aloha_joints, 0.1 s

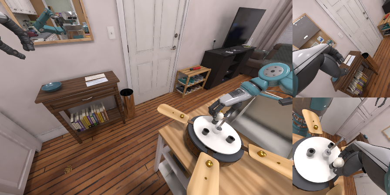R joints 96 68 -83 86 124 -82 -73, 478 -346 193, 0 0 -100, 0 100 0, 37, tips 15 21 124, 21 73 126, 4 73 126. L joints 142 75 -90 109 80 -79 37, 507 388 466, 34 1 -94, -94 -5 -34, 26, tips 15 -26 124, 21 -68 125, 5 -68 125. Torso joints 259. Base. Head 0 39. Camera 173 0 544, 78 0 -63, 0 -100 0
[2.472, 1.315, -1.570, 1.898, 1.391, -1.376, 0.638, 0.28, 0.015, -0.026, 0.124, 0.021, -0.068, 0.125, 0.005, -0.068, 0.125, 1.678, 1.186, -1.452, 1.504, 2.159, -1.430, -1.276, 0.39, 0.015, 0.021, 0.124, 0.021, 0.073, 0.126, 0.004, 0.073, 0.126, 0.259, 0.000, 0.000, 0.000, 0.000, 0.681]

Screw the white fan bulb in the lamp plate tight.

[2.472, 1.316, -1.570, 1.898, 1.392, -1.375, 0.637, 0.27, 0.015, -0.026, 0.124, 0.021, -0.068, 0.125, 0.005, -0.067, 0.125, 1.704, 1.004, -1.477, 1.287, 2.176, -1.739, -1.699, 0.38, 0.015, 0.021, 0.125, 0.021, 0.073, 0.126, 0.004, 0.073, 0.126, 0.259, 0.000, 0.000, 0.000, -0.001, 0.682]
